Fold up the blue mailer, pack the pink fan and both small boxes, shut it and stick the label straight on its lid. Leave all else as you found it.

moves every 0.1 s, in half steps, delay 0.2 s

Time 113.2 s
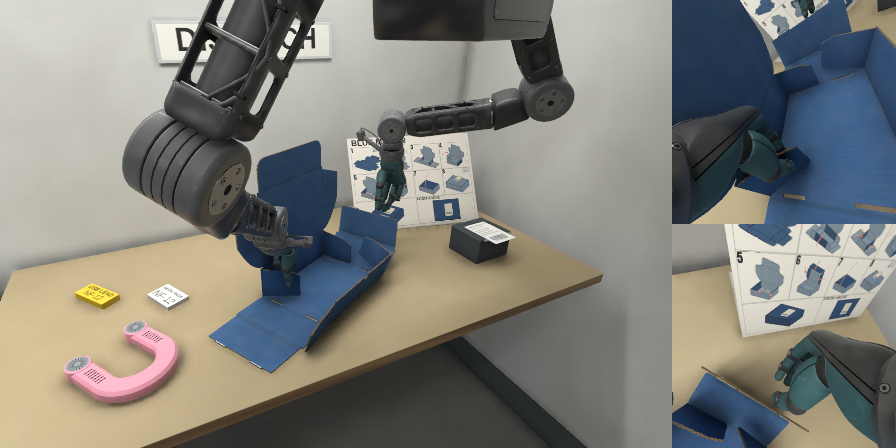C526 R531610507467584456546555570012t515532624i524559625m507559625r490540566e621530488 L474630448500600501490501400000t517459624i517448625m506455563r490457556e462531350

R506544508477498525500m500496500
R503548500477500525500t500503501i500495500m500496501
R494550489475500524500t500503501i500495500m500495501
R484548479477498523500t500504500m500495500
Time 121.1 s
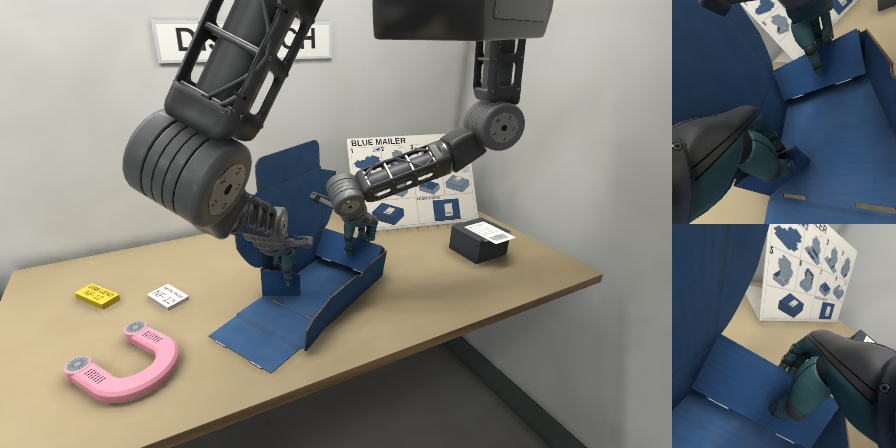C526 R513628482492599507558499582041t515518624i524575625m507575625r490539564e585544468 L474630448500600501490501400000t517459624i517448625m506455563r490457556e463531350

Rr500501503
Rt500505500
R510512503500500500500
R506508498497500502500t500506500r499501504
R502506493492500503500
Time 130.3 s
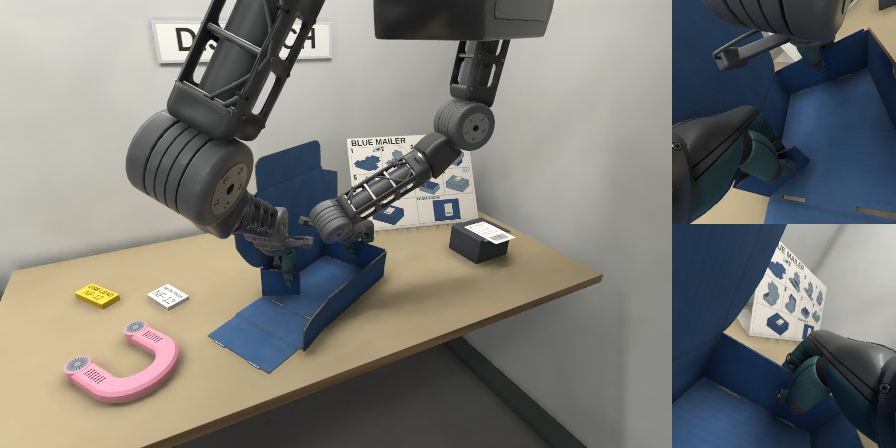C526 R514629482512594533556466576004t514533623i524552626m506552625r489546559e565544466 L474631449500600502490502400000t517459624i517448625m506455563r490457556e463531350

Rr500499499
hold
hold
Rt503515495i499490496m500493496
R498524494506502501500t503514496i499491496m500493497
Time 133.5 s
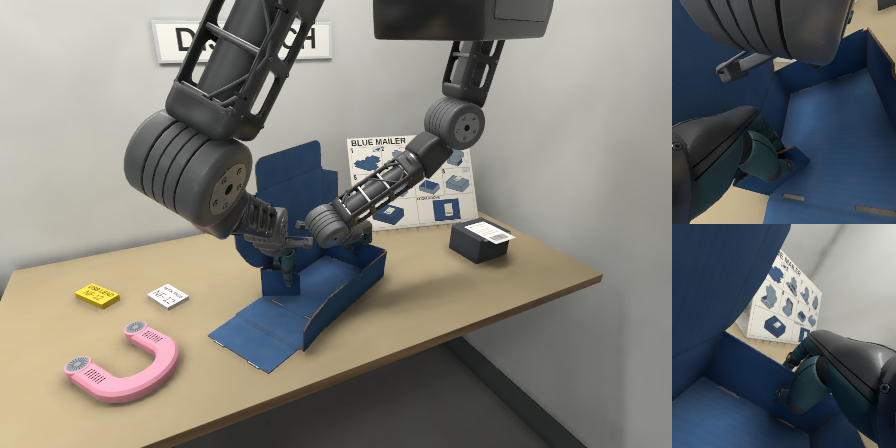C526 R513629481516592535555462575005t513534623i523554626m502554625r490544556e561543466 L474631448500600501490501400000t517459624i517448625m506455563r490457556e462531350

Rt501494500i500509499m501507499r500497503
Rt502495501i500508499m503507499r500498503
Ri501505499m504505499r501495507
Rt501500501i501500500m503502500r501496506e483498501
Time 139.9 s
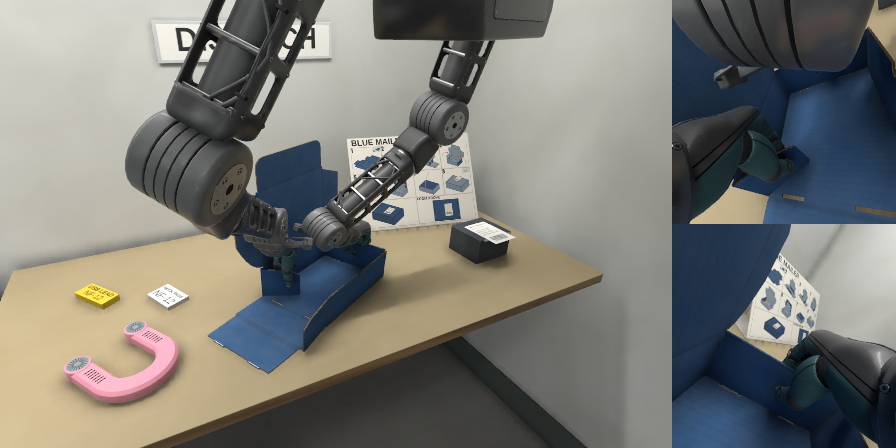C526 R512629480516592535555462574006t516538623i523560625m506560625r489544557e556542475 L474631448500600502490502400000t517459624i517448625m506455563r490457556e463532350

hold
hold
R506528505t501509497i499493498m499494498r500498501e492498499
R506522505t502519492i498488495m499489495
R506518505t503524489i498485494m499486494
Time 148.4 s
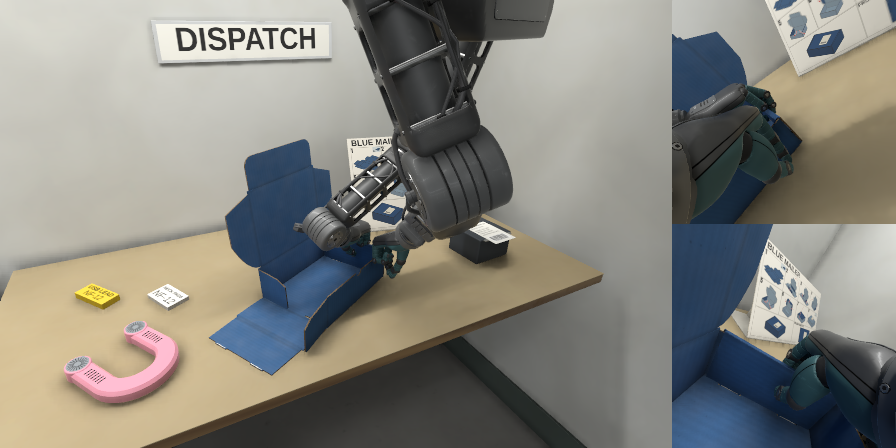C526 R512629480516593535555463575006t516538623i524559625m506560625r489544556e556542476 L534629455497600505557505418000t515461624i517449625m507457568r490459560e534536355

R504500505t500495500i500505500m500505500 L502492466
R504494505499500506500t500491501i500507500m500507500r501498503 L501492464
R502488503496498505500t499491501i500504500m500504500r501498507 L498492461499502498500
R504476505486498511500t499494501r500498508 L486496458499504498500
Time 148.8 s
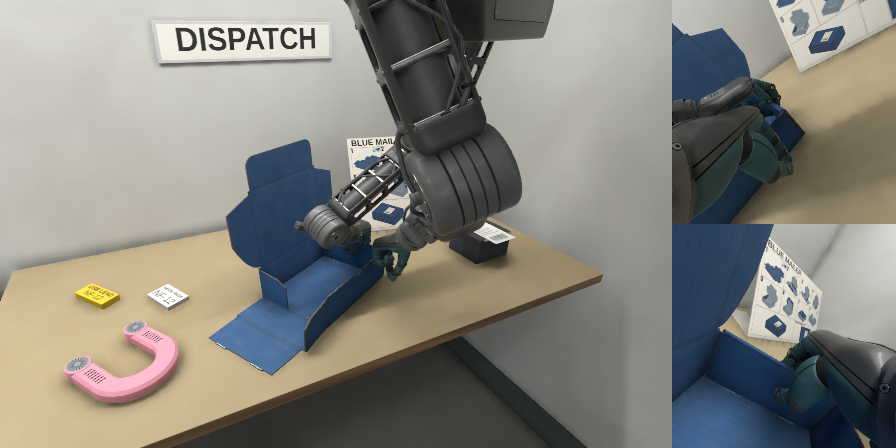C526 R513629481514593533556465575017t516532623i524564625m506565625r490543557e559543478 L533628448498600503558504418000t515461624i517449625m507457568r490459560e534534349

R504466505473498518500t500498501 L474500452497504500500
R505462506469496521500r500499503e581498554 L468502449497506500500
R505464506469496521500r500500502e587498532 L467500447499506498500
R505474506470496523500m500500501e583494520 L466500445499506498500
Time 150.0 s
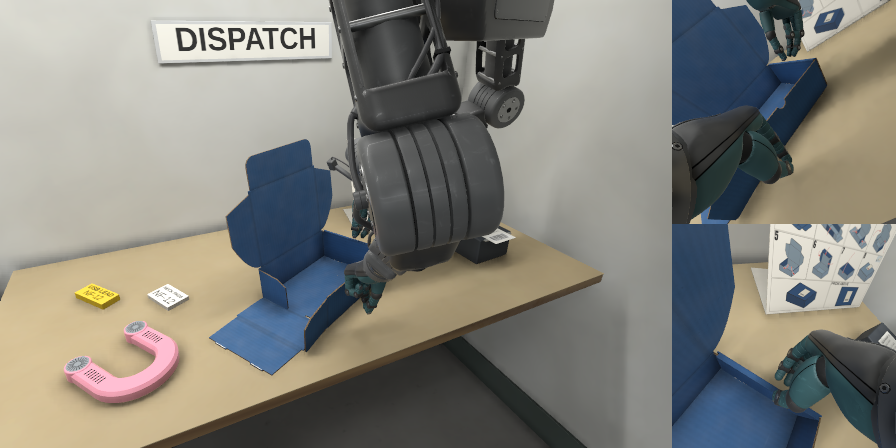C526 R514617483471592474549538579010t515535623i523560625m506560624r490540566e600536501 L515627417500600500546500411000t515461624i517449625m507457568r490459560e514525321

R507506510467496523500t500499500i500501500m500501500r500500501 L449502463500514500500
R506506511469496521500t500502500i500499500m500499500r500500501e533466533 L448500464500516500500
R506506508470496520500t500505498i500497499m500497499r500501499e524468532 L451500465500516500500
R503504508476496518500t501511496i499494498m500494498r500500497e518476524 L459502473500512500500
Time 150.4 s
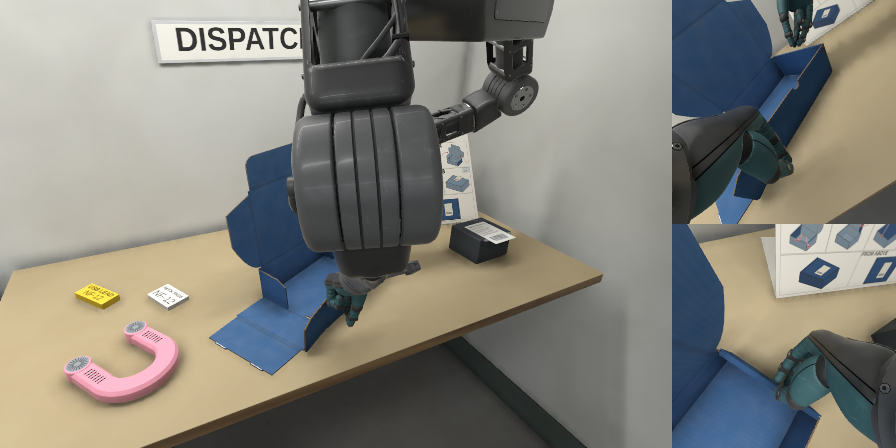C526 R515617484458577452538563568005t516538623i523558625m506558624r490540565e608529508 L505627408500600500537500407000t515461624i517449625m507457568r490459560e501521315

R504504505484498512500t499496501i500501501m500501501r500500501e512486516 L474502482500508500500
R502502503492500506500t499492503m500504502 L488500491
Ri501503501 L495500496
hold
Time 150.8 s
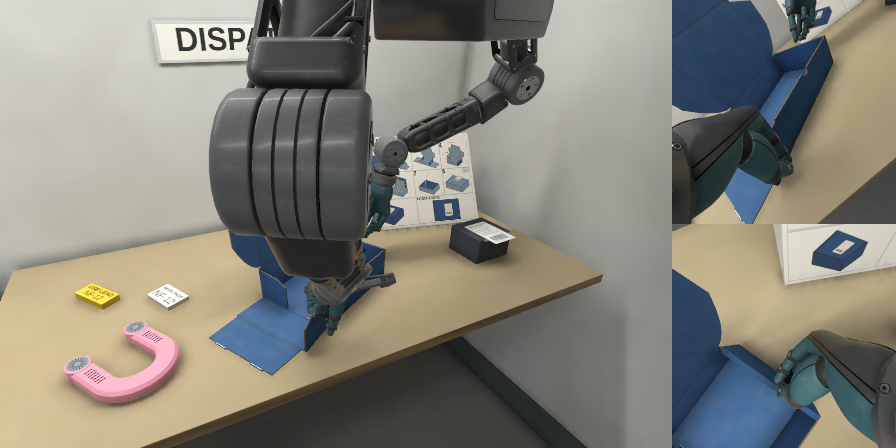C526 R515618485451563440528577557003t515539623i523557625m506557625r490540565e611525512 L497627403500600500529500404000t515461624i517449625m507457568r490459560e493519313

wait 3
R499500498
R497498500 L503502500
hold
hold
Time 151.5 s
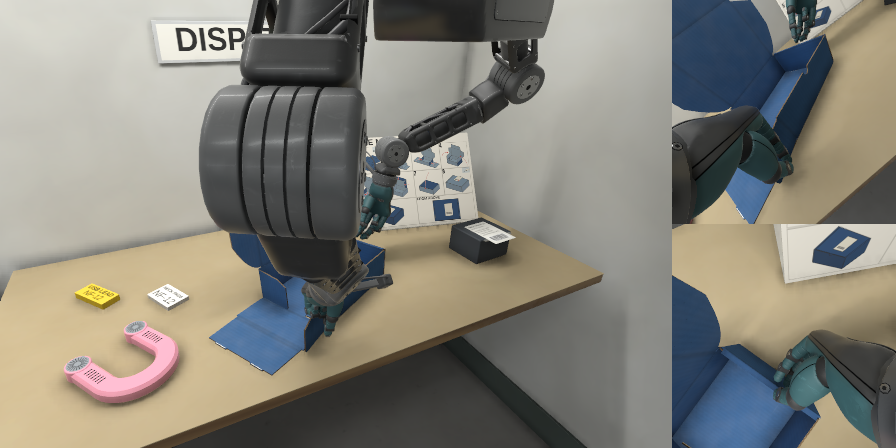C526 R515617485451563440528577557008t515535624i524558625m506559625r490541566e611525512 L497628403500600500529500404000t515461624i517449625m507457568r490459560e494519313

hold
R498506497
R498512494
R497516492
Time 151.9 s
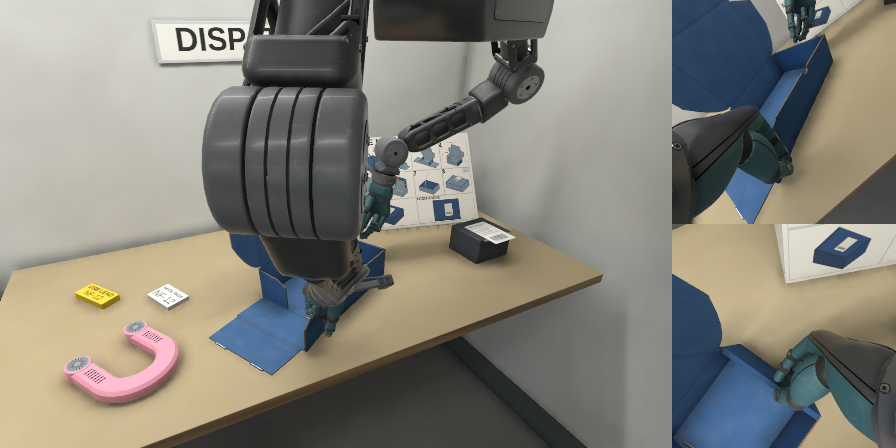C526 R515618485451563440528577557008t515535624i524558625m506559625r490541566e611526512 L498628403500600500530500404000t515461624i517449625m507457568r490459560e494519313

R498514494
R499508498
hold
hold
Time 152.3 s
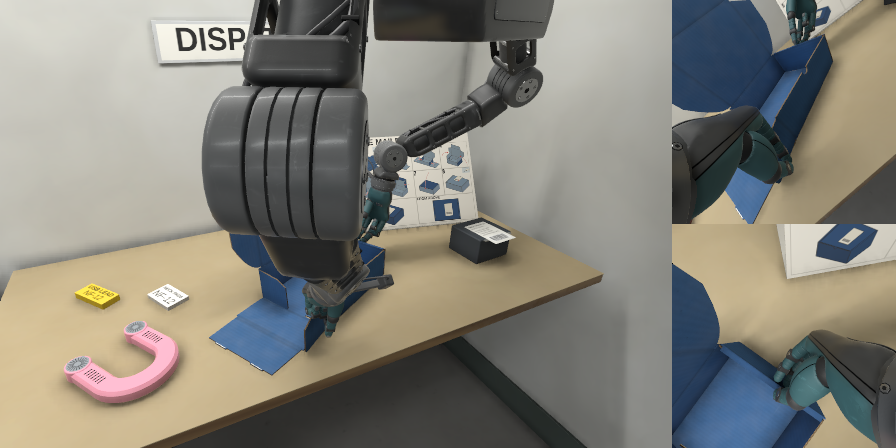C526 R514621484451563440528577557008t515535624i524558625m506559625r490541566e610527510 L498628403500600500530500404000t515461624i517449625m507457568r490459560e494519313

hold
R499504498
R500510500
R500512500
R500514500
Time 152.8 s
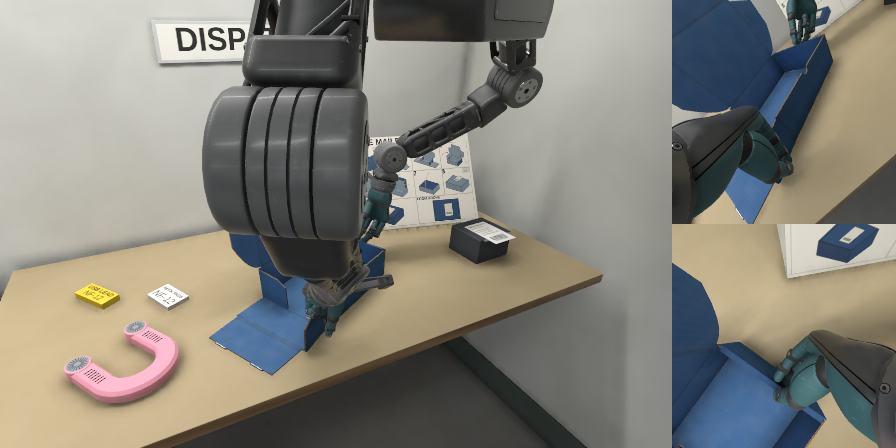C526 R514621484451563440528577557008t515535624i524558625m506559625r490541566e609527510 L498628403500600500530500404000t515461624i517449625m507457568r490459560e494519313

R502514499
R500514497
Rt501506499
Rt501508498
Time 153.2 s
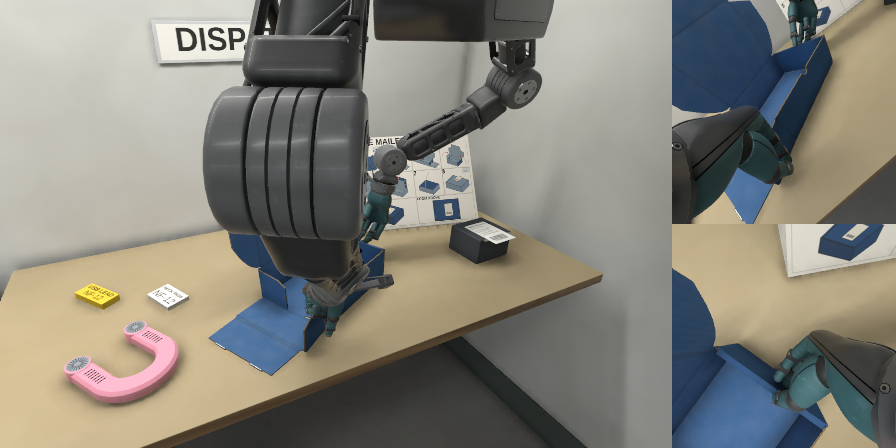C526 R514623484451562440528577557014t514529625i524558625m506559625r490541566e609528509 L498628403500600500529500404000t515461624i517449625m507457568r490459560e494519313

Rt501510498
Rt501512498
Rt501513497
R503510498t501514497
R503512498t501515496
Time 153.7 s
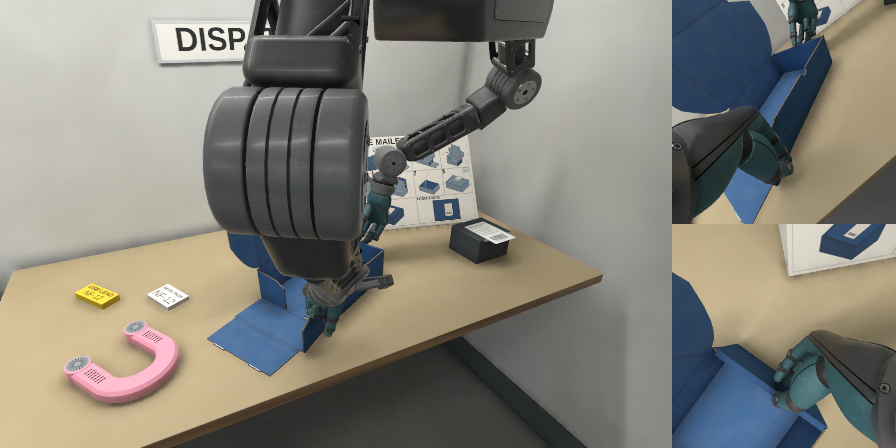C526 R514623484450562439528578557014t515529626i524558625m506559625r490541566e609528509 L498628403500600500530500404000t515461624i517449625m507457568r490459560e494519313

R503514498t501516496
Rt501517496
Rt501519495
Rt501520495
Rt501522494
Rt501523494
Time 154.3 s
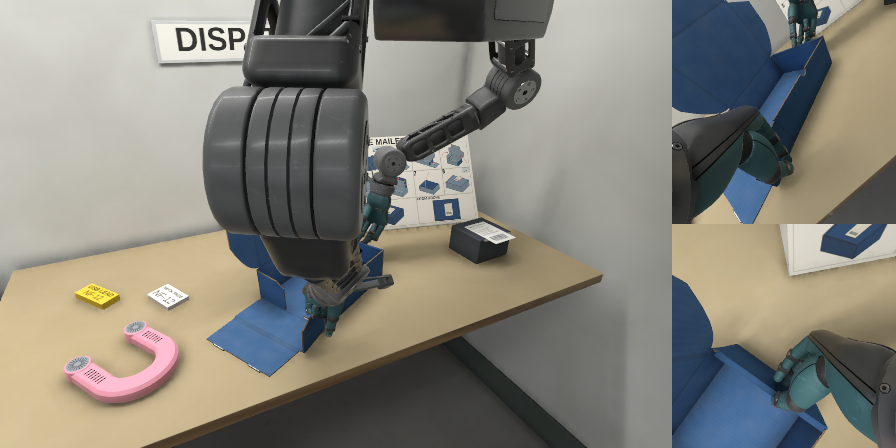C526 R513623484450562439527578556014t515529626i524558625m506559625r490541566e609528509 L497628403500600500530500404000t515461624i517449625m507457568r490459560e494519313

Rt502524493
Rt502524493 L493498498499496498500
R508516497t502525492 L480498497497490500500
Rt502526492 L462500503497484500500
R506516498502498496500t502526491 L448500512496478498500
R506516498t502527491 L440498523493474498500
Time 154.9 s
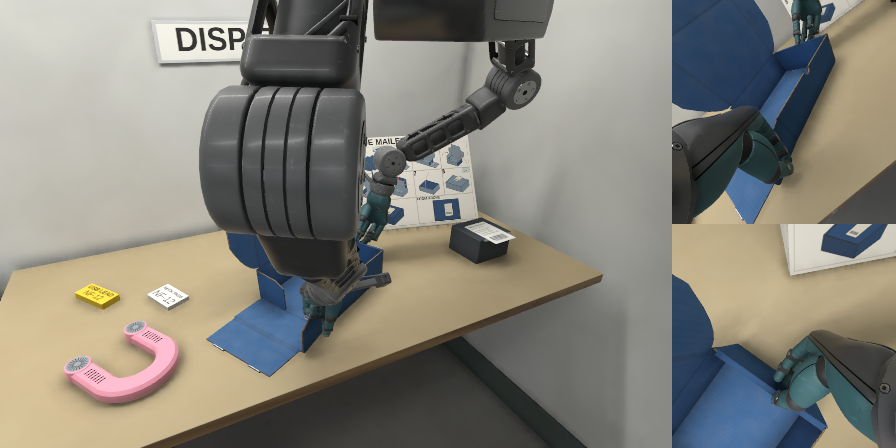C526 R513623484450561439527578556013t515530626i524558625m506559625r490541566e609528509 L493628403500600499536499407000t515461624i517449625m507457568r490459560e493519313

Rt502528490 L442498536493472498500
R509516498t502528490 L452498549495472496500
R509514498t502529489 L462500556495472496500
L476500561495470496500e509540551
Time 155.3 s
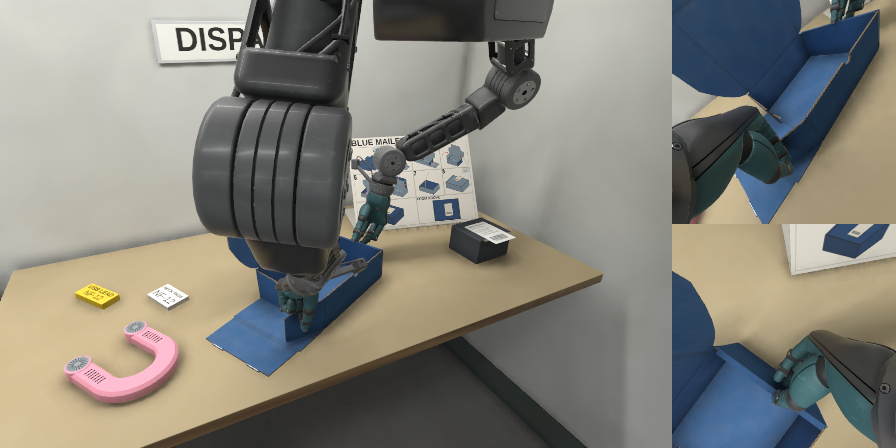C526 R513623484450561438527578556012t515531625i524558625m506559625r490541566e608528509 L483628409503600495552494415000t515461624i517450625m507457568r490459560e491524319

Rt502528489 L492500566494472495500e518542557
Rt502528489 L505498566494472495500e533542560
L518500564495472496500e544540562
R510516500 L532500559495474496500e548534559
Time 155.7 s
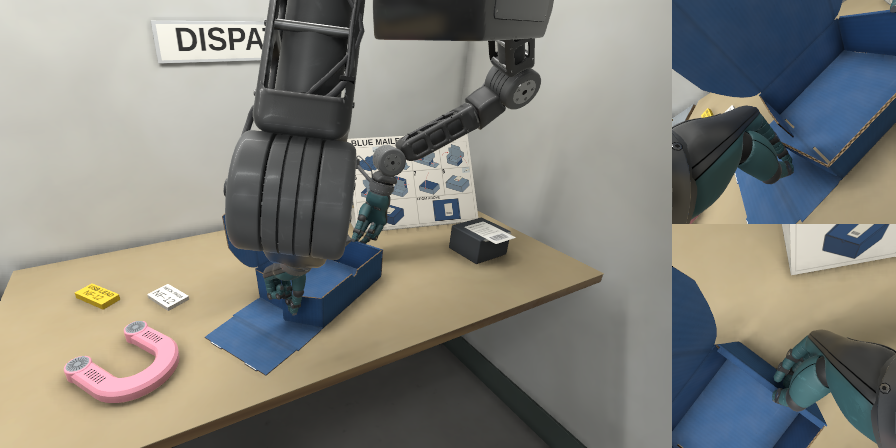C526 R513623484450561438527578556009t515534625i524558625m506559625r490541566e608528509 L478628423508599492568488428000t515461624i517450625m507457568r490459560e495533331

L544500552496476495500e548528554
R510516500 L555500539496484495500t501496499
R510514500t501527489 L563500527495494494500
L558500516496498495500
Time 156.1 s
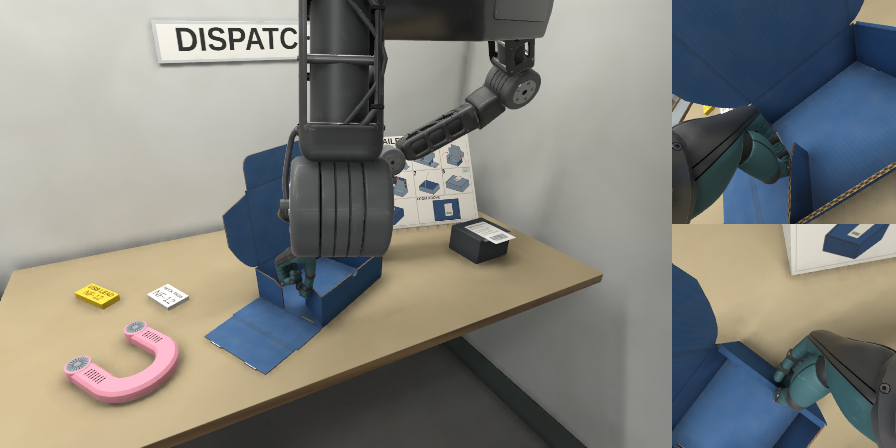C526 R513622484450561438527578556008t515535624i524558625m506559625r490541566e609528509 L487628436514599490581483443000t514461624i517449625m507457568r490459560e505539342

L545502506498500497500
L529502498
hold
hold
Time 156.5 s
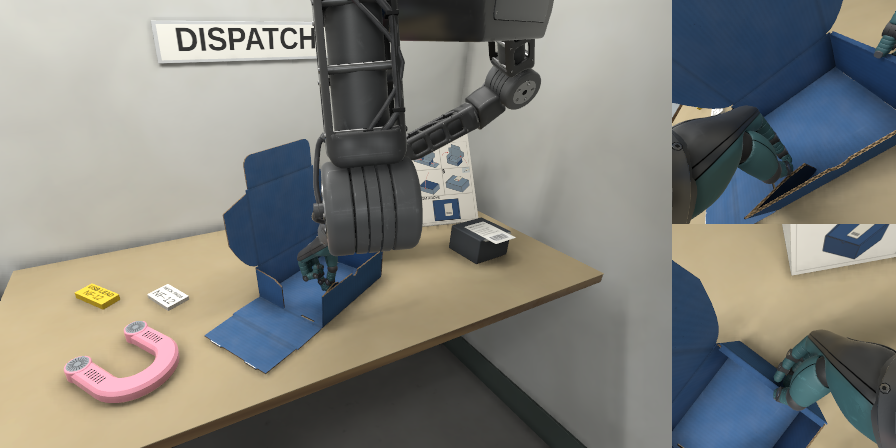C526 R513622483450561439527578556007t515536624i524558625m506559625r490541566e609528509 L497628438517598488580480444000t514460624i517449625m507457568r490459560e510540345

Rt502525490
hold
Rt502524490
L500500500t501498499
Rt501524491 L486494501501500502500
L465486504504500505500i500502499
L446476506506500508500
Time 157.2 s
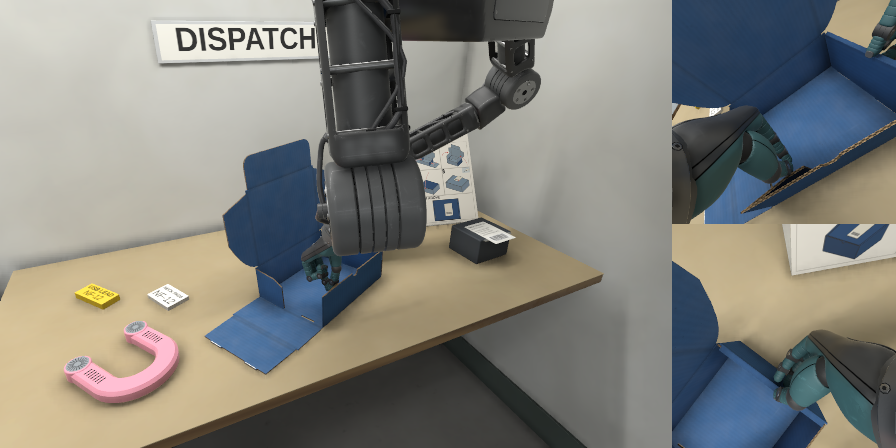C526 R513622483450561439527578556007t515536624i524558625m506559625r490541566e609528509 L497627438517598488580480444000t515461624i517449625m507457568r490459560e510540345

Rt501524491 L438464504508500511500
Rt501523491 L446448496509500516500
L462438489511502517500i501503499
L478448487511502514500e488482461
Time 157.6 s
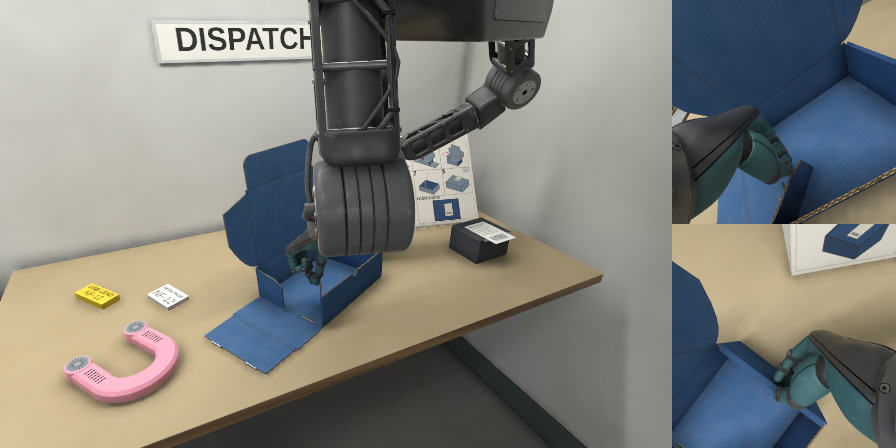C526 R513622484450561439527578556007t515536624i524558625m506559625r490541566e609528509 L485621439510599493582488443000t515461624i517449625m507457568r490459560e506539341

L487464490507502510500
Rt501522491 L495480494504502505500t500497499
hold
Rt501522492
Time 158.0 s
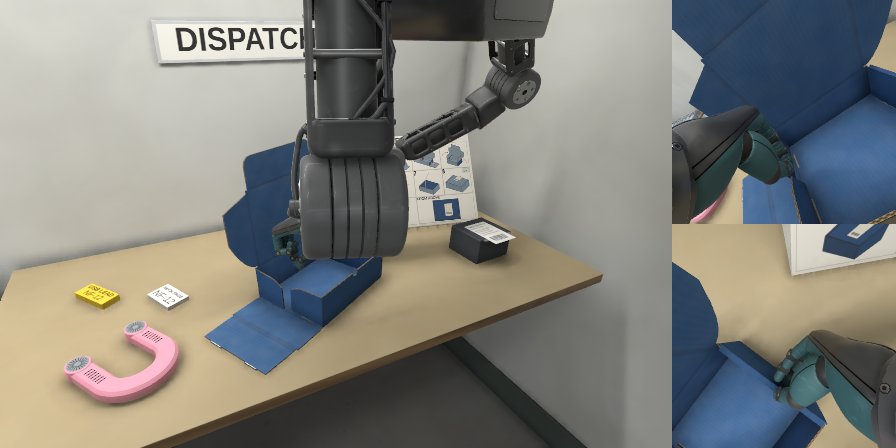C526 R513622483450561439527578556007t515536624i524558625m506559625r490541566e608528509 L480611437500600500581499442000t515461624i518449625m507457568r490459560e504536335

hold
Rt501521492
Lt500503501i499495502m500501504
Lt500520503i500478504m499500520r500500501
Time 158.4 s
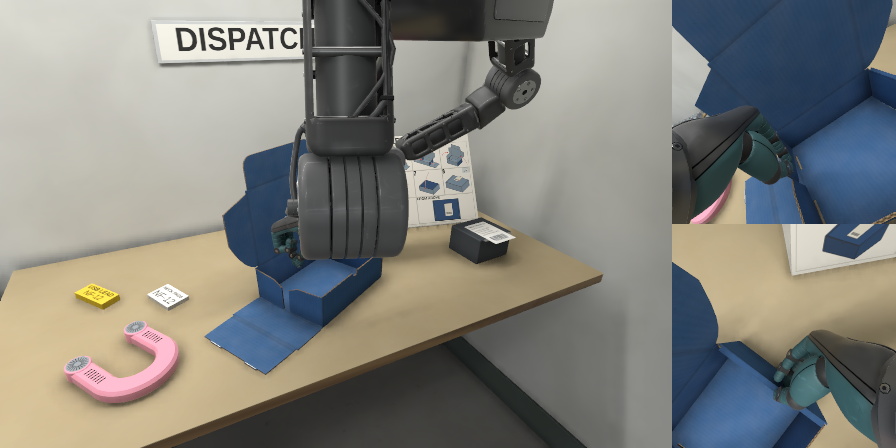C526 R513622484450561439527578556008t515535624i524558625m506559625r490541566e608528509 L480610437500600500581500441000t515461624i518449625m507457568r490459560e504536335

Lt499533503i503459502m498475548r500501503
Rt501521492 Lt501541500i505458499m499451550r500501505
Lt501535496i506467495m501441532
Lt501521496m502460509r500500503
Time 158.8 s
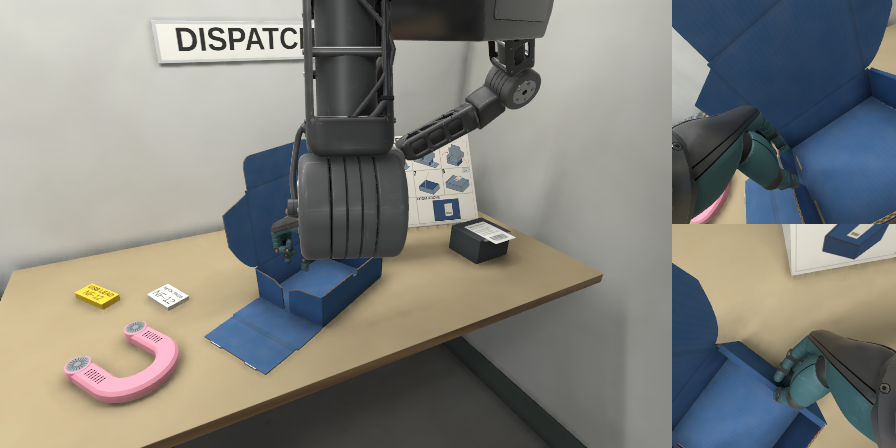C526 R513622484450561439527578556008t515535624i524558625m506559625r490541566e608528509 L480611437500600500581500442068t515498626i521406627m505424622r490460564e504536335

Lm501480500r500500501
Rt501521493
Lm500497500
L500500497500498500500t500496501i500505501m500505500
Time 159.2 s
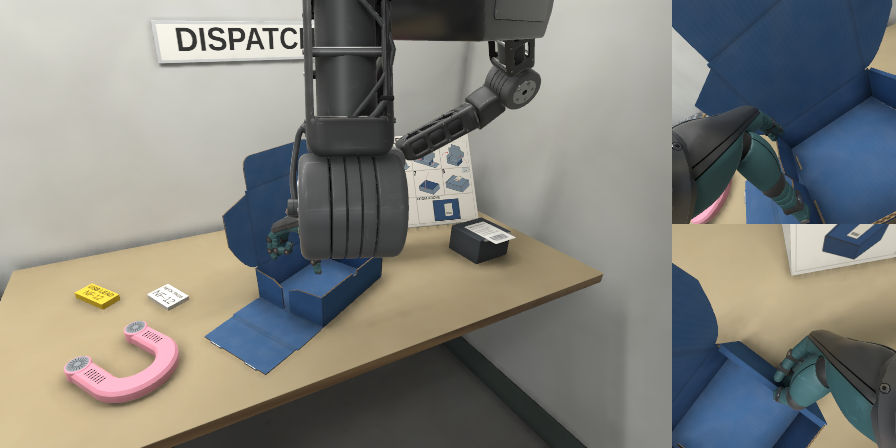C526 R513622484450561439527578556008t515535625i524558625m506559625r490541566e608528509 L480611437500600500581500442096t515512623i524394624m506394625r490460566e504536335

Rt501521493 L496500491500492497500
L491500484500486493500t500495501i500507501m500505500
R510516500 L484498479497478490500t500496501i500501500m500501500
Rt501521492 L479498473496472485500t500492502i500503501m500503501r500500499
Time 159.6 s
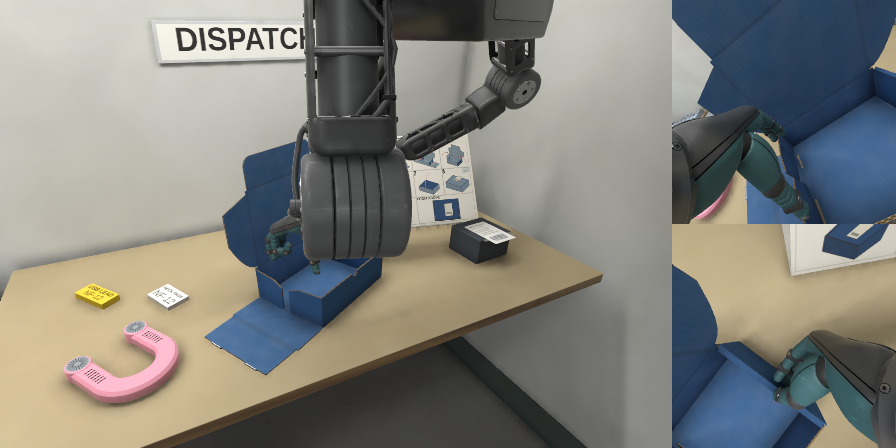C526 R513622484450561439527578557009t515535625i524558625m506559625r490541566e608528509 L478610435504600500585497448092t515507624i523401626m506399625r490460566e505535334

L479498469498470484500t500498500i501500500m500501500r500500501
L479498469496470485500t500496500i500503500m500503500r500500499
L477498470496470485500t500500499m500504500r500500501
Rt500521492 L477496470496470485500t500498500i500503500m500505500
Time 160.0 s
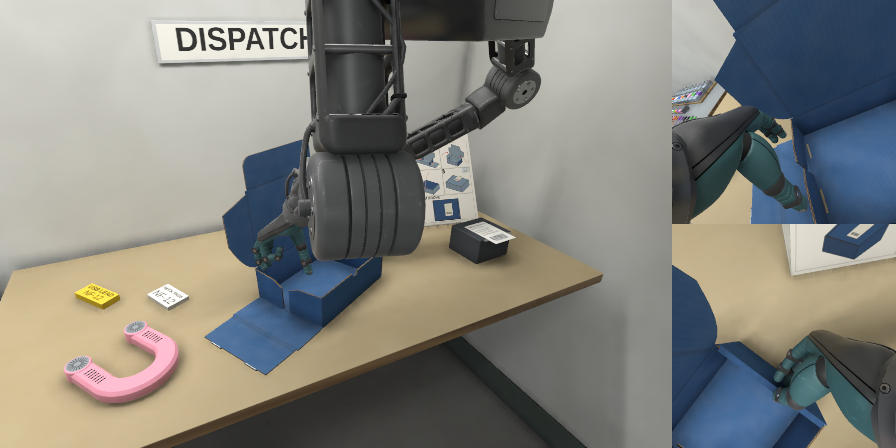C526 R513622484450561439527578556009t515535625i524558625m506559625r490541566e609528509 L474610429514599499593487466086t515503625i524402626m506401625r490460566e507535334

L479496469496470485500t500497500i500504500m500505500e502500499
L480498470498470484500m500505500
L477498470498470484500t500497500i500503500m500505500
L479498469496470485500t500492500i500503500m500505500
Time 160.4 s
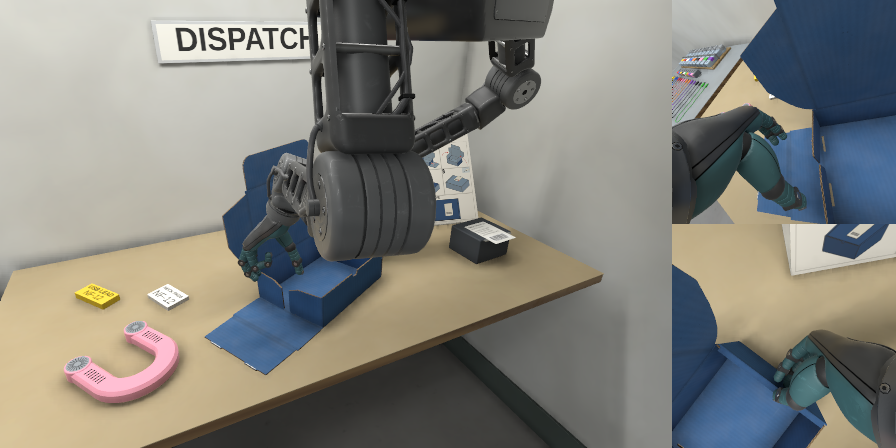C526 R513622484450561439527578556009t515534625i524558625m506559625r490541566e609528509 L469609423526597502596475488077t515499625i524407626m506408625r490460567e508535334

L480500470498470487500t500497500i500504500m500505500
L478500471498470487500t500493500i500509500m500505500
L478502471498472487500t500498500i500504500m500505500
L479506473499472488500t500492500i500503500m500505500
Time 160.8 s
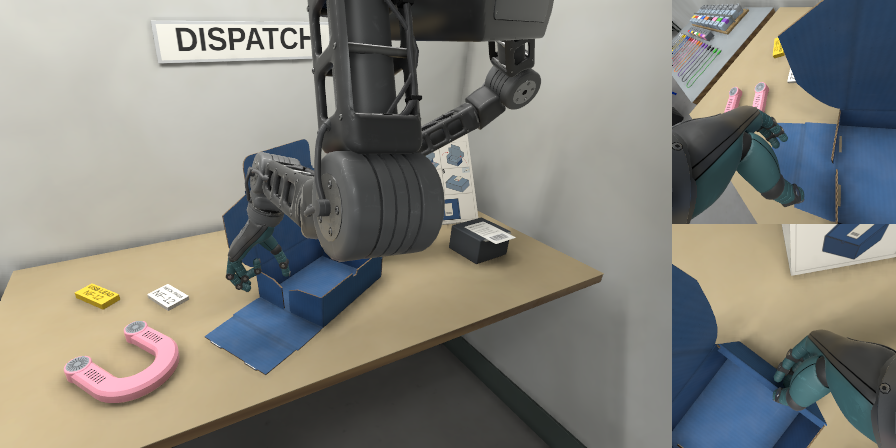C526 R513622484450561439527578556009t515534625i524558625m506559625r490541566e609528509 L465609416535593507593464510066t515494625i524412626m506414625r490460567e510535335

L482510473498472491500t500498500i500504500m500505500
L483512475500474493500t500493500i500509500m500505500
L483514478501474494500t500498500i500504500m500505500
L483516478501474494500t499497500i500505500m500505500
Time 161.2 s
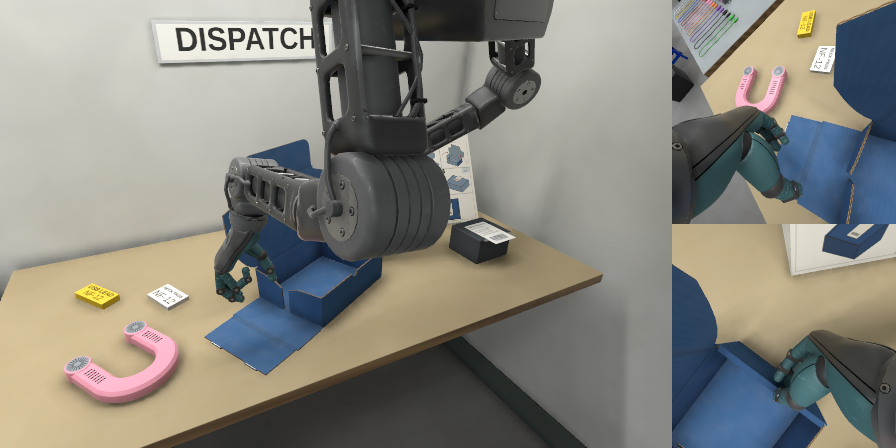C526 R513622484450561439527578556009t515534625i524558625m506559625r490541566e609528509 L460611411540590516585457531051t515487625i524421626m506421625r490460567e512536337

L485520481502476496500t499497500i500504500m500504500
L484520482502476496500i500506500m500505500e502502506
L484520482502476496500t500495500i500505500
L484520482502474499500t500495500i500506500m500505500
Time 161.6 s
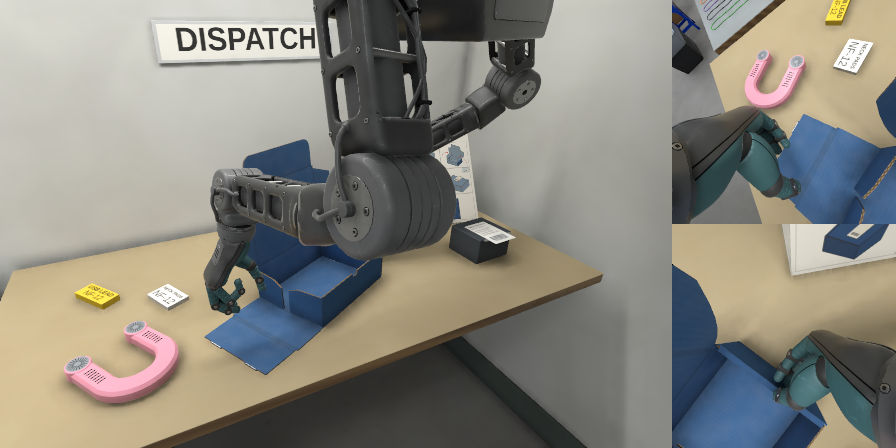C526 R513622484450561439527578556009t515534625i524558625m506559625r490541566e608528509 L456615407540589524576453546042t515484625i524426626m506427625r490460567e513537339

L485522481502474499500t500494500
Rt500521493 L485522481502476496500t500494500i500506500m500505500
L484520482502476496500t500493500m500504500
L487522482502476499500t500493500i500506500m500505500e491502502
